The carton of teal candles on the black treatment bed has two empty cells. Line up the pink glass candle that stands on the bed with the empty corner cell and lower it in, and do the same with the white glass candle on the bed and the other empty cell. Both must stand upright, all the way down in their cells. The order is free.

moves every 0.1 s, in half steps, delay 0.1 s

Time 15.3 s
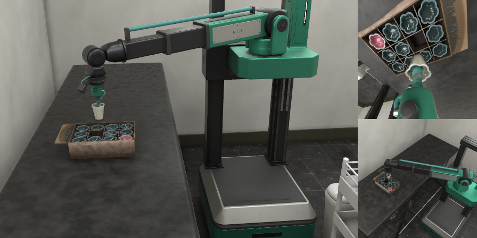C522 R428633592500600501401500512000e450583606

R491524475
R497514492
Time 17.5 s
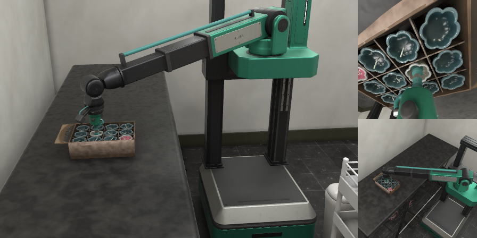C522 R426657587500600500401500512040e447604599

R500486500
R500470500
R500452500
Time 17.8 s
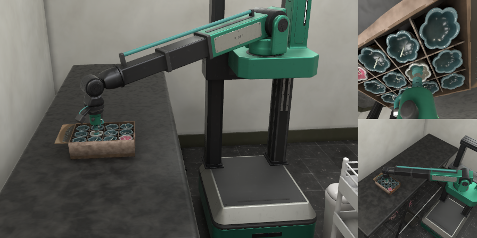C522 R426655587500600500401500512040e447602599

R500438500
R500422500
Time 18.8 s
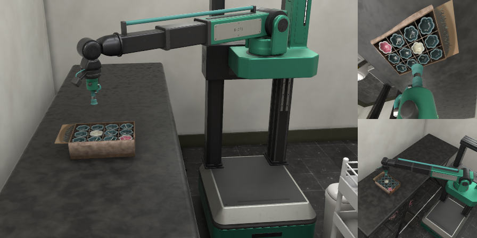C522 R426625587500600500401500512040e447576600

hold
hold
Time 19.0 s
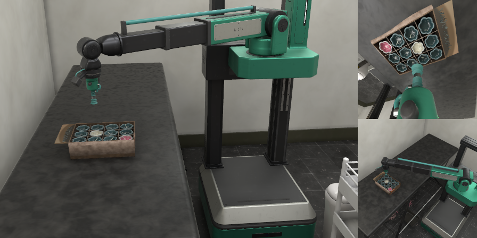C522 R426625587500600500401500512040e447576600

hold
hold
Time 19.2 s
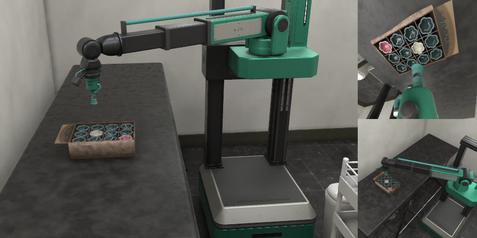C522 R426625587500600500401500512040e447576600

hold
hold
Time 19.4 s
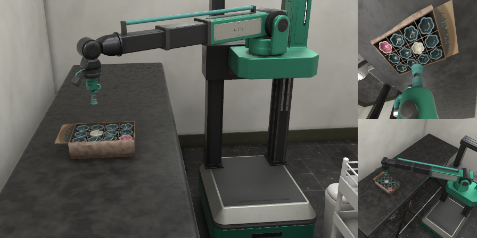C522 R426625587500600500401500512040e447576600

hold
hold
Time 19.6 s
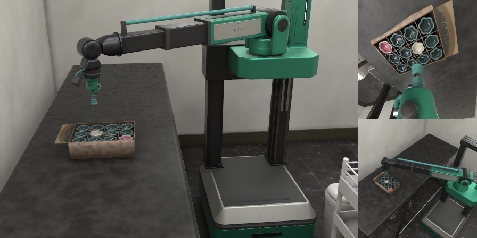C522 R426625587500600500401500512040e447576600

done
